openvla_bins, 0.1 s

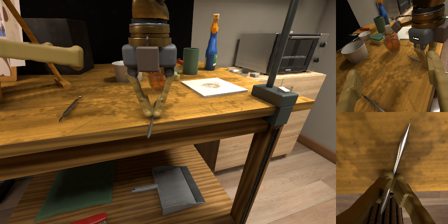R -30 -4 316, -1 89 45, 100 1 -1, 0. L -171 -90 243, 62 -13 77, 77 29 -57, 100. Camera 153, 0 -89 -45

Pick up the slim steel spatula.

129 129 126 128 117 123 1 128 128 128 128 128 128 255
